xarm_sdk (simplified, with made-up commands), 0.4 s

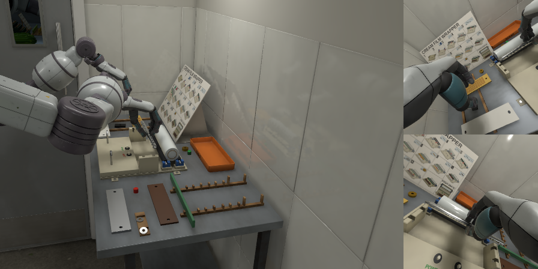R 721 188 915, 20 -1 -98, 98 1 20, 11, tips 21 42 153, 33 73 155, 8 74 154. L 623 474 970, 0 0 -100, -100 -1 0, 41, tips 21 -28 153, 33 -89 154, 9 -89 154. Base. Camera 523 -1140 1476, 28 88 -39, 96 -28 5
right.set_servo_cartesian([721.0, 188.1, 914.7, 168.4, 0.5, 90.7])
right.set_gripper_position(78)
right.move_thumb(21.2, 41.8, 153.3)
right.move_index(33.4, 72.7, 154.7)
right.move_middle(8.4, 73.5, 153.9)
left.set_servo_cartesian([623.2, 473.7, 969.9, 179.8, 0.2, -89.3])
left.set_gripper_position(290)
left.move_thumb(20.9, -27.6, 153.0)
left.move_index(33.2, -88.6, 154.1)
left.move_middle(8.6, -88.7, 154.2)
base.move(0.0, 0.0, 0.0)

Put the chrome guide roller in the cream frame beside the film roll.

right.set_servo_cartesian([718.5, 196.3, 892.4, 167.9, 0.1, 90.5])
right.set_gripper_position(0)
right.move_thumb(22.6, 55.6, 149.4)
right.move_index(32.7, 65.2, 152.6)
right.move_middle(8.1, 67.7, 151.2)
left.set_servo_cartesian([623.2, 473.2, 970.6, 179.8, 0.1, -89.3])
left.move_thumb(21.0, -27.4, 153.0)
left.move_index(33.2, -88.0, 154.1)
